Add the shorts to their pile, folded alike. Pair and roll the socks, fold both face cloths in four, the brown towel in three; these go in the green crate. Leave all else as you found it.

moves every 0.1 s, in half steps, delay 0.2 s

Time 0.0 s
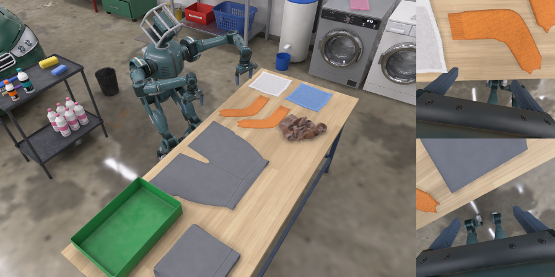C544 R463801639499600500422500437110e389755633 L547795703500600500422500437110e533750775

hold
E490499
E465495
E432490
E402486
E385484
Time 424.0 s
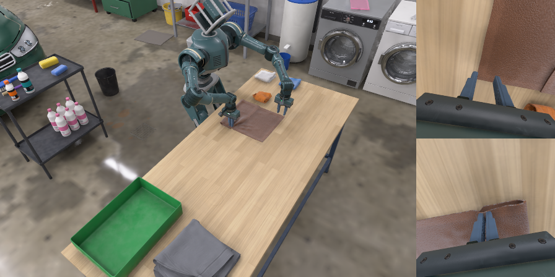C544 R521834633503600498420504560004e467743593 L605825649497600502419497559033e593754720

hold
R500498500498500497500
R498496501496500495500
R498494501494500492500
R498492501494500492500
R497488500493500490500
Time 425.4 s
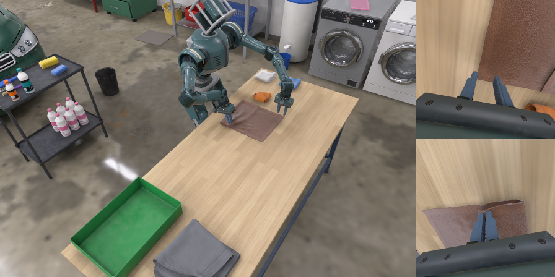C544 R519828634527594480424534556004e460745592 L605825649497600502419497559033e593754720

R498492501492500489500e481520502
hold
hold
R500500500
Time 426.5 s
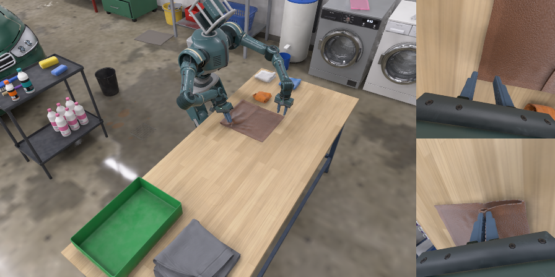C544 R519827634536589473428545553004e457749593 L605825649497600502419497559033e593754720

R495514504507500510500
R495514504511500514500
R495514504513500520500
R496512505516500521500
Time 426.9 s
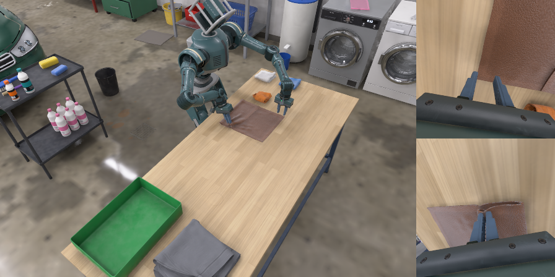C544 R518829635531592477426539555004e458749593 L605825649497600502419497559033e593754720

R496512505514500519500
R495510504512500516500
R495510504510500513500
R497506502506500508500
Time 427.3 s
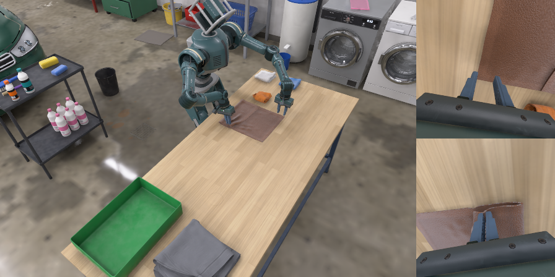C544 R517832635518598487421522558004e460747593 L605825649497600502419497559033e593754720

hold
hold
R502502499504500505500
R503504498507500510500
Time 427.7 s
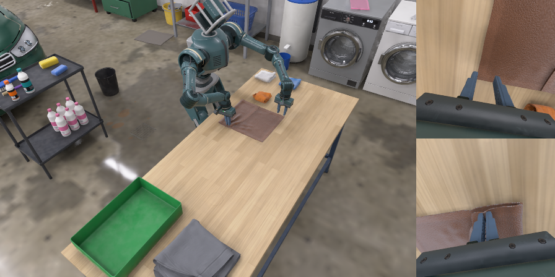C544 R516833636511599491420515558004e462747593 L605825649497600502419497559033e593754720

R505502496510500513500
R505502496512500513500
R505504496512502513500
R505504496510500513500e520490500
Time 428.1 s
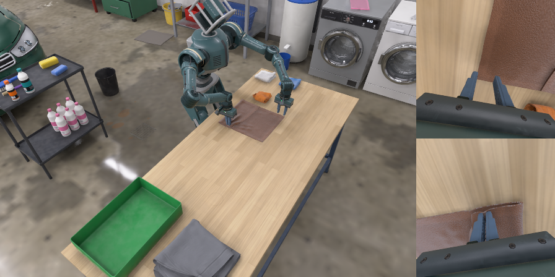C544 R517834635506600495419507559004e463746593 L605825649497600502419497559033e593754720

hold
hold
hold
hold
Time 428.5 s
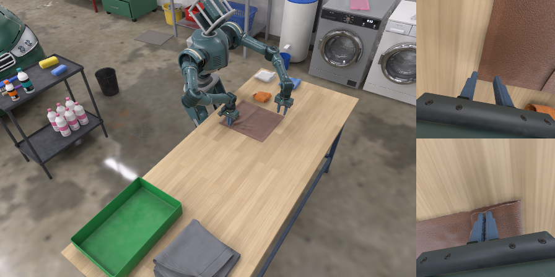C544 R518834635497600502419497559004e466744593 L605825649497600502419497559033e593754720

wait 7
R502502499500502500510
R505502496500502500508
R508504494500500500510
R508502494
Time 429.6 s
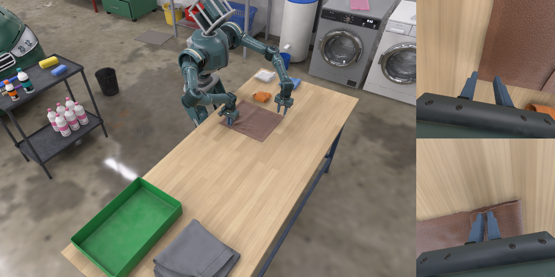C544 R518834635498600502420497560013e466744593 L605825649497600502419497559033e593754720

R507502492500500500513
R508502491
R510502493500500500507
R510502493
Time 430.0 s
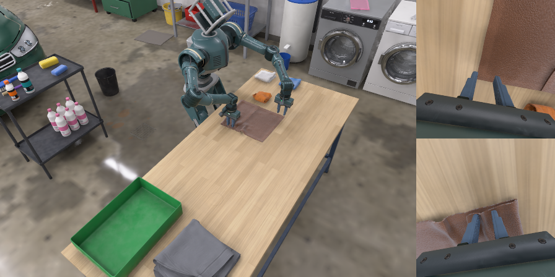C544 R520834633497600502420497560026e467744593 L605825649497600502419497559033e593754720

R508502494500500500508
R508502494
R508502491500500500507
R508502491
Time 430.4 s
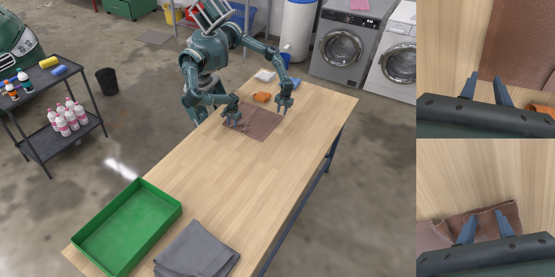C544 R522834632497600503420496559040e468744593 L605825649497600502419497559033e593754720

R510502493498500501508
R508504494
R506504495500500500500
hold
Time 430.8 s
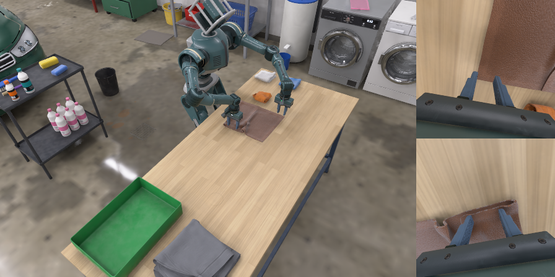C544 R524834631497600502420496559054e469744593 L605825649497600502419497559033e593754720

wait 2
R497502500
R492502503
R488502507
R484502509
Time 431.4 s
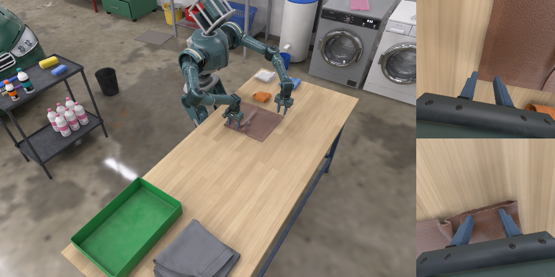C544 R524834630497600502420496559054e469744593 L605825649497600502419497559033e593754720

R484502509
R484504509
R487502510
R487502510
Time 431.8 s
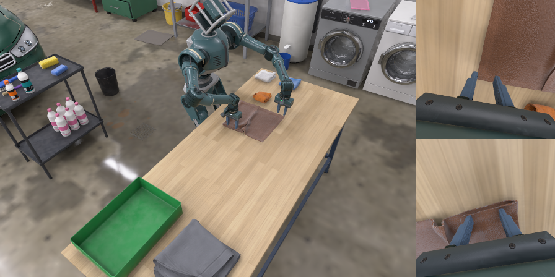C544 R522834632498600502420497559054e468744593 L605825649497600502419497559033e593754720

R487502510
R487502510
R487502510
R487502510
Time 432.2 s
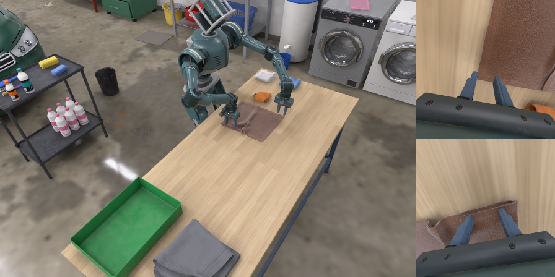C544 R519834634498600502420497559054e466745593 L605825649497600502419497559033e593754720

R489502508
hold
hold
hold
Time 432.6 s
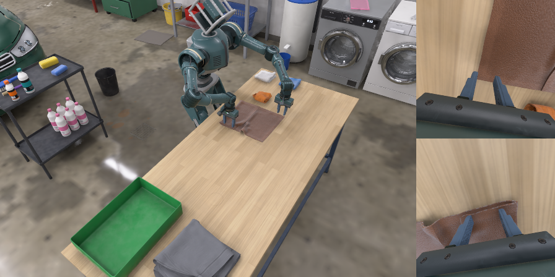C544 R517834636497600502420497559054e465745593 L605825649497600502419497559033e593754720

R500498500
R500494500500500500497
R500492500500500500496
R500492500500500500508
R500490500
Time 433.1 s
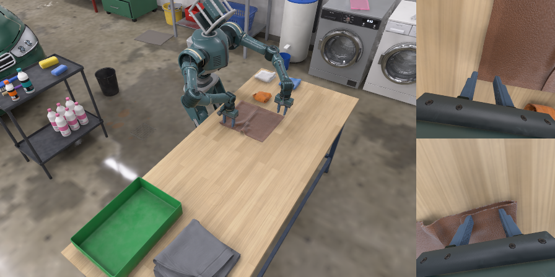C544 R517833636497600502420497559054e465745593 L605825649497600502419497559033e593754720

R500490500
R500488500
R502488499
R506486495500500500497
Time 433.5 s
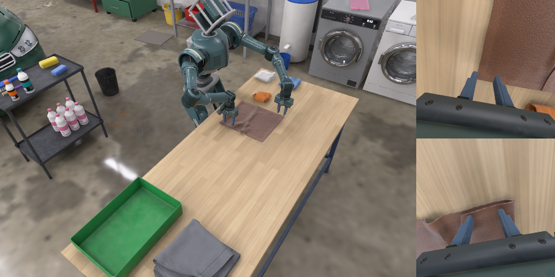C544 R517831636497600502420497559052e464744592 L605825649497600502419497559033e593754720

R511484492500500500496
R519482486
R528482481
R538480477
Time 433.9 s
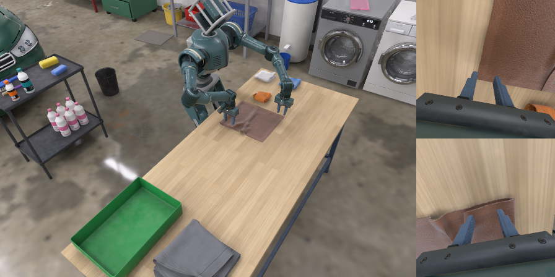C544 R518828635497600502420497559048e464742592 L605825649497600502419497559033e593754720

R542480473500500500496
R547480470
R551482464
R551484464e530488503
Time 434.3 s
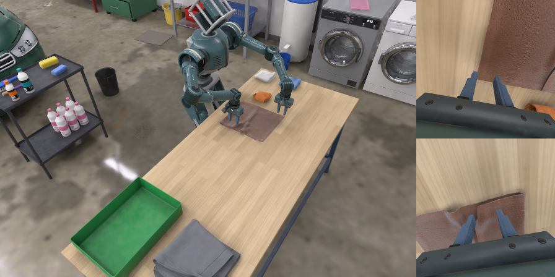C544 R525824630497600502420497559044e467740592 L605825649497600502419497559033e593754720

R550486467500500500496e535488506
R549490468
R544496469
R541498472500500500500
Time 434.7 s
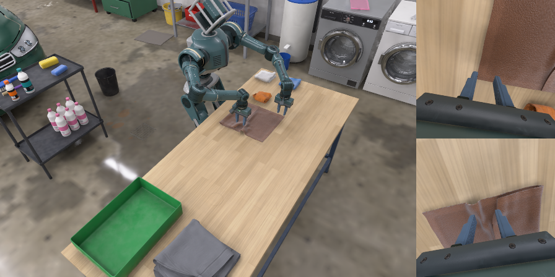C544 R536821623497600502420496559040e473738593 L605825649497600502419497559033e593754720

R540502473
R540504473
R539504476500500500497
R536504475
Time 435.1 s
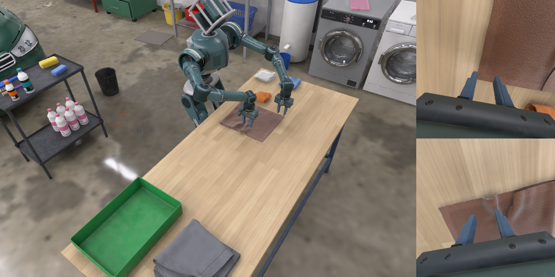C544 R546820616497600502420496559040e480739595 L605825649497600502419497559033e593754720

R535506476
R533508478500500500500
R533508478
R532508479
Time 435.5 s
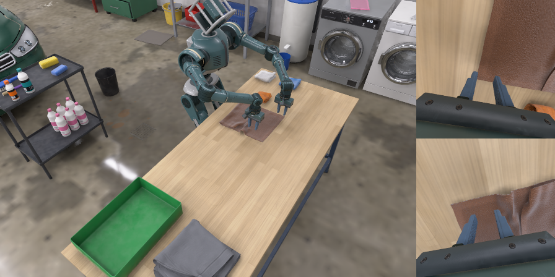C544 R554821611496600503420496559037e486740596 L605825649497600502419497559033e593754720

R530510480500500500497
R528512481
R527512482
R525510484500500500500
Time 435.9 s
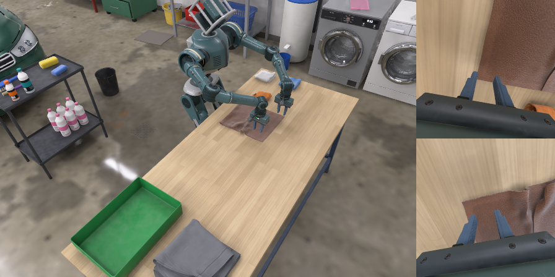C544 R561823607496600503420495559036e492743599 L605825649497600502419497559033e593754720

R521510484
R519510486
R519510488
R511506494
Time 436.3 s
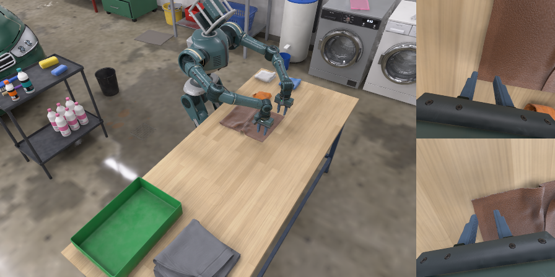C544 R566826603496600503420494560034e497745602 L605825649497600502419497559033e593754720

hold
hold
R499506498 L502508499
R499514496 L503516500
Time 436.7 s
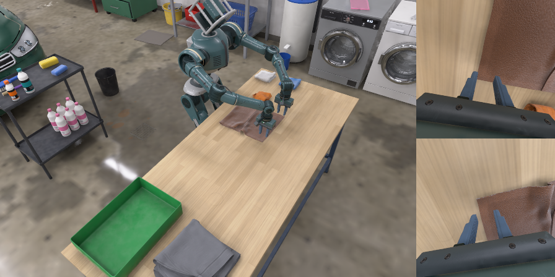C544 R568827602496600503420495559034e500747603 L605825649497600502419497559033e593754720

R499520496 L503522500501500502500
R499522496 L504524499
R499522496 L503526498503500500500
R498522497 L504526499
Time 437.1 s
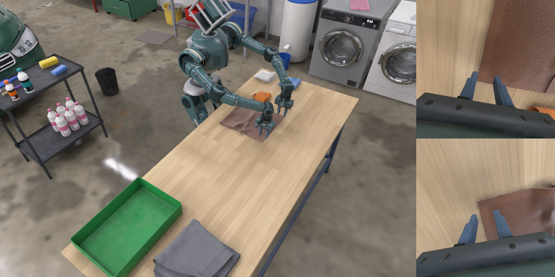C544 R568830601496600503420495559034e500748603 L606828649497600502419496559033e592756719

R499520498 L504524499501500502500
R500516497 L504520499
R502508499
hold
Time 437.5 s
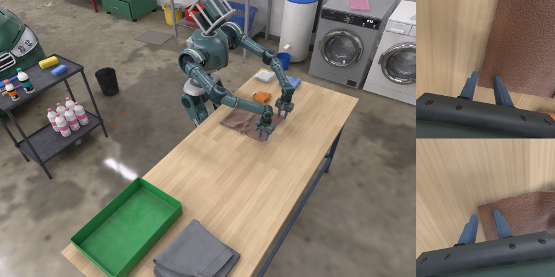C544 R568835600496600503420495560034e500751604 L607834649496600503419495559033e589759717

hold
hold
L500502500
R500502500
R500504500 L500504500
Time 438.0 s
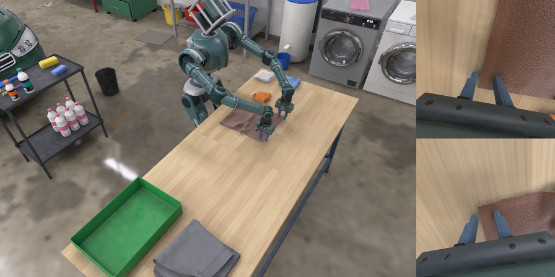C544 R568835600496600503420495559034e501751605 L607834648496600503419495559033e589760716

R498506501 L500506500
R498506501 L500506500
R500506500 L500506500
R500506500
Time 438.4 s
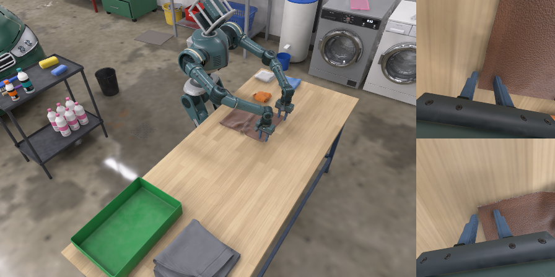C544 R568836600496600503420495559034e501752605 L607835648496600503419495559033e588760716

L500506500
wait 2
R498506501500500500494 L498506501500502500494
R497506502 L497506502
R497506502500500500493 L495506504500500500491
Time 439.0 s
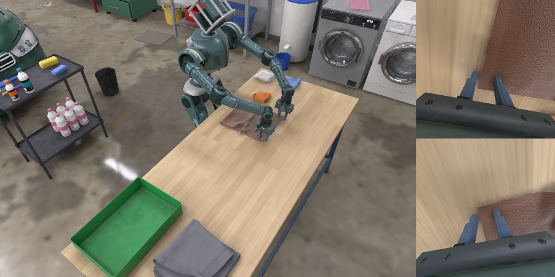C544 R568836600496600503420495559034e501752605 L607835648496600503419495559033e588760716

R496506501 L497506502
R496506501500500500493 L498506504500500500493
R494506502 L496506505
R494506502500500500493 L496506505500500500494
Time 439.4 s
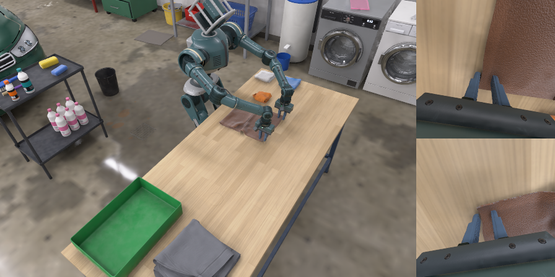C544 R567836601496600503420495559024e500752604 L606835649496600503420495559024e589760717

R494506502 L496506505
R496506501500500500494 L498506504502500499494
hold
L501508502
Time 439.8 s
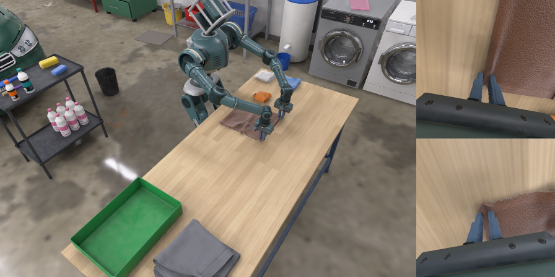C544 R567836601496600503420495559012e499751604 L605835649496600503420495559012e590760718

hold
L501506502
hold
R498508497
hold
R498506497
hold
L501508502
hold
R498508497 L501506502
hold
hold
hold
R498506497
L501508502
hold
hold
R498508497 L501506502
hold
hold
hold
hold
R498506497 L501508502
hold
hold
R498508497 L501506502
hold
hold
hold
hold
R498506497
hold
hold
R498508497
hold
hold
R498506497 L501508502
hold
hold
R498508497 L501506502
hold
hold
hold
hold
R498506497
hold
hold
hold
R498508497
L501508502
hold
L501506502
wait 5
R498506497
R499500496498500501500 L501502502500500500500
R499494496497500500500 L501494502499500498500
R499490496496500498500 L501488502498500497500
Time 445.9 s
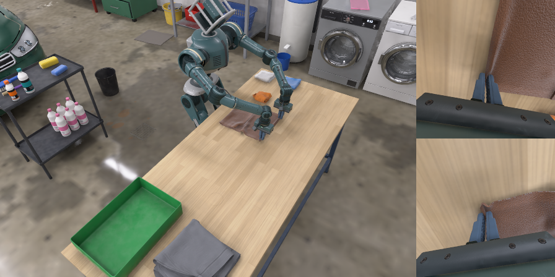C544 R566836602496600504419495559006e499751604 L605835650496600503420495559005e590760718

R500484497 L501484502498500497500
R502478496498502497500 L500480500498500497500
R503476498498502497500 L503478500498500497500
R500474497496500498500 L503474500498498497500
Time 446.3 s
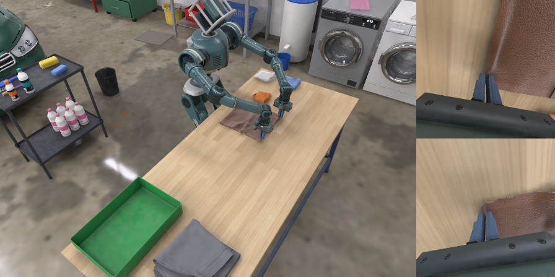C544 R566834601497600502419497559005e498750603 L605833650498600502420497560005e592759720

R500472497495500496500 L500472500496500495500
R500468497495500494500 L500468500495500494500
R500466500494500492500 L500466500494500492500
R500462500493500490500 L501464502494500492500
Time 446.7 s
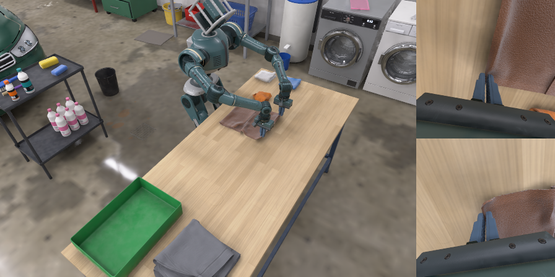C544 R567827601500600499420501560005e495745601 L605826649501600499420501559005e595755723

R500460500493500490500 L501460502493500490500
R502456499493500490500 L501454502493500488500e515468516
R500454500493500490500 L500452500493500488500
R500450500492500489500 L502450499493500490500
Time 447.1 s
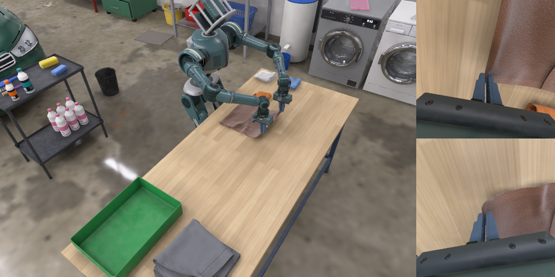C544 R567820601507600494420509559005e492742599 L605819650507600494420509559005e597752727

R500446500490500490500 L502448499493500490500
R500444500492500489495 L503444500492500489500
R500444500492500489500 L500442500490500487500
R502442499490500487500 L500440500490500487500
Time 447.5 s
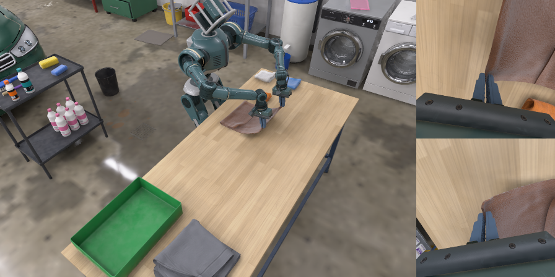C544 R567809601515598488421519558004e487736597 L605808649515598489421519558005e600746730

R502438499490500487500 L502438499492500489500e507464512
R500434500490500487500 L502436499490500487500e505462514
R500434500490500487500 L503436500492500486500e503462510
R502434499489500488500e480472500 L503434500492500486500
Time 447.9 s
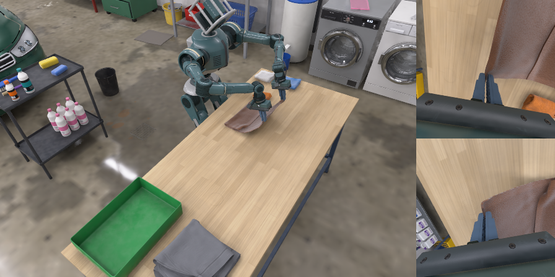C544 R568796601524595482423530557003e481730596 L605795649524595482423530557005e602739734

R503432498488500487500e481466502 L503430498489500486500
R506430498489500486500 L505430496489500486500
R505430496489500486500 L505430496489500486500
R506428495489500486500 L506428495489500486500
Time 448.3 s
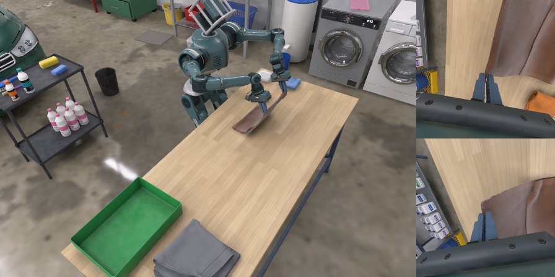C544 R568782600533591474427542554003e477724595 L606781649534591475427542554005e602731736

R506426495489500486500 L506426495489500486500
R506426495489500486500 L508426494489500486500
R508426494489500486500 L508426494489500486500
R506428495489500486500 L506428495489500486500
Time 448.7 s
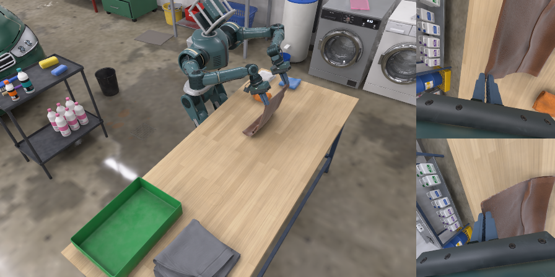C544 R569766600543584467432554550003e473719596 L607765648543584468432554550005e602725738

R505428496489500486500e490474507 L506430498490500487500
R505428496489500486500 L506428498490498487500
R504432499490500487500 L503432498490498487500e491466504
R502436499492500489500 L503436498493500488500
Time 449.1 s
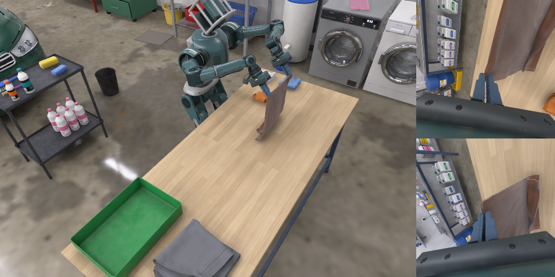C544 R571750599551577461438564545003e471715597 L609749647552576461439564546005e601718740

R502436499493500490500 L502436499496500491500
R502438499494500492500 L502438499494500492500
R503442500494500495500 L502442499494500492500
R502444499495500494500 L502444499495500494500
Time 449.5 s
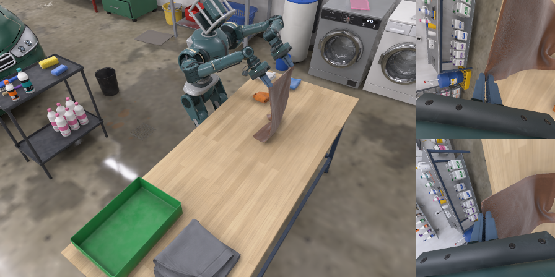C544 R572734598558569456445573541003e469710598 L609733647559569457444572541005e598711740

R502444499494500492500 L502446499495500494500
R500448500495500494500 L500450500495500494500
R500452500495500494500 L502452499495500494500
R500456500495500494500e497480510 L502456499495500494500e490478503
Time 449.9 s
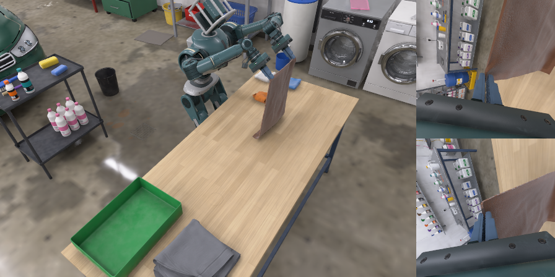C544 R572723598561565454448576538003e469707600 L609722646561565455448576539005e597707740

R500458500495500494500 L500458500496500495500
R500460500496500495500 L500460500496500495500
R500466500496500495500 L500464500496500495500
R500470500 L500470500496500495500
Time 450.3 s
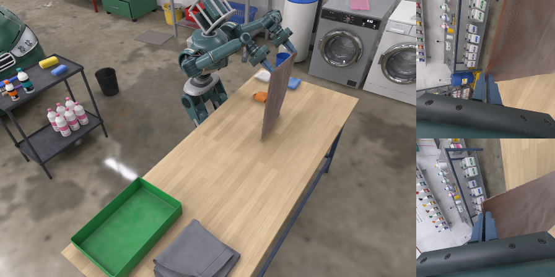C544 R572713598564561452451580536003e469703601 L610712646564561453451579536005e595703740

R500474500498500497500 L500474500498500497500
R501482502 L500484500
L500494500
hold
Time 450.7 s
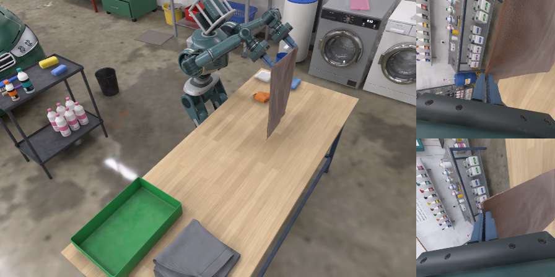C544 R572706598565558451453582534003e469701603 L610705646566558452454582534005e593700740

hold
hold
hold
hold
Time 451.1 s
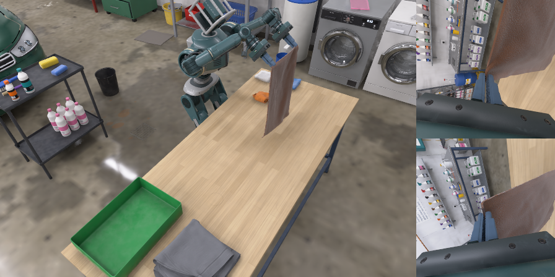C544 R572706598565558451453582534003e469701603 L610705646566558452454582534005e593700740

hold
hold
R500510497 L502510499
R504520495 L503518498
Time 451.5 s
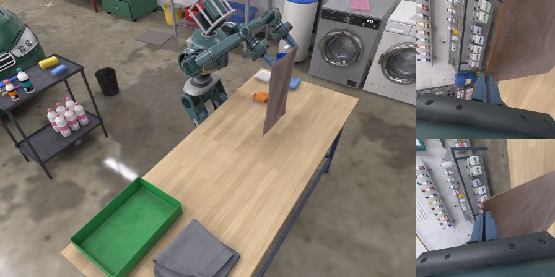C544 R572706598565558451453582534003e469701603 L610705646566558452454582534005e593700740

R505524494 L503524498501500502500
R504524495501500502500 L502524499
R500524497 L502524499
R500524497501500502500 L502524499501500502500
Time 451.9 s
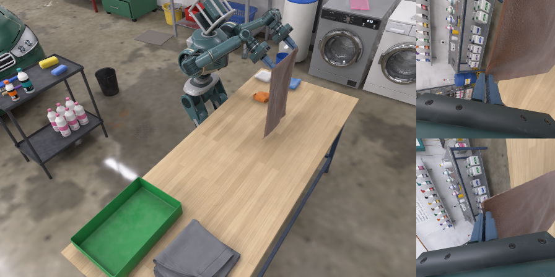C544 R573709597565558451453582534003e469703602 L610708646566558452453581535005e594702740

R500522497 L502522499
R500522497501500502500 L500522500501500502500
R499520498501500502500 L500522500502500503500
R497518500502500503500 L498520501
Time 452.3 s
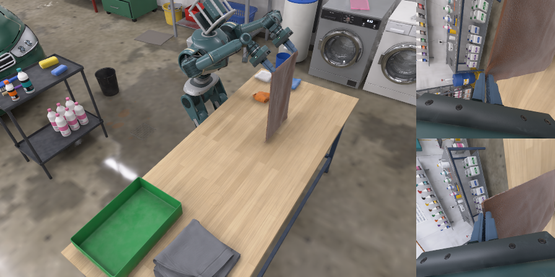C544 R573715597565559452452581535003e469705600 L610714645565559452453581535005e596705740

R492516503504500505500 L494516505502500503500
R486516508504500505500 L488512511504500505500e499496506
R481512514504500505500 L482512516505500506500e499494508
R476510518505500506500 L477510520505500506500
